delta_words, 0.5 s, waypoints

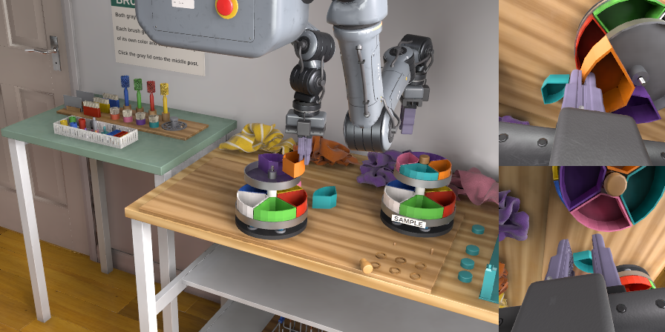R 419 571 1533, 0 100 0, -8 0 -100, 24. L 145 623 1442, 0 100 0, -97 0 23, 3. Base. Camera 830, 0 41 91, 100 -1 0

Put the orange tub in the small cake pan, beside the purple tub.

R right 0 L left 14 down 3 away 3 cw 1 close 3
